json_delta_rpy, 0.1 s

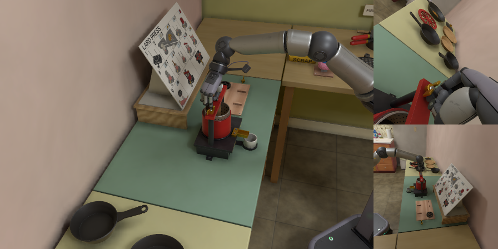R 529 -450 208, 0 0 -100, 90 44 0, 0, tips 18 37 68, 14 44 105, 5 37 62, -8 34 56. Base. Camera 1021 376 943, -33 -69 -65, -88 46 -5

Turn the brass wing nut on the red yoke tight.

{"arm": {"position": {"x": 0.5, "y": 5.9, "z": -0.1}, "rotation": {"roll": 0.0, "pitch": 0.0, "yaw": 1.4}, "index": {"index_x": 0.3, "index_y": -1.4, "index_z": -0.2}}}
